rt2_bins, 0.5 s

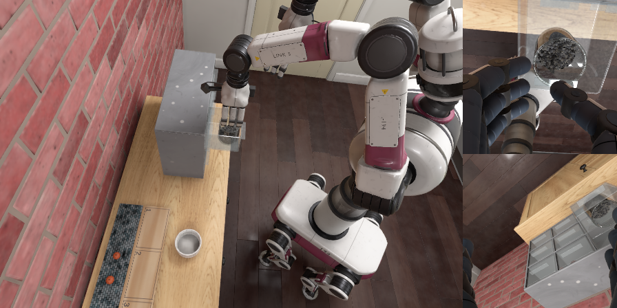R 458 48 501, 0 0 -100, 0 100 0, 126, tips 0 -75 145, 23 74 147, 0 74 147, -23 74 147. L 509 229 352, -1 0 -100, 54 -84 -1, 19, tips 0 19 145, 23 -17 147, 0 -17 147, -23 -17 147. Camera 217 742 1040, 26 -49 -84, -80 -59 9

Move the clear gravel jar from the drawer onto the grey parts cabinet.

0 128 128 128 128 128 128 0 128 128 128 128 128 128 128 128 128 128 128 128 129 128 114 128 128 128 213 128 128 128 128 128 128 128 128 128 128 128 128
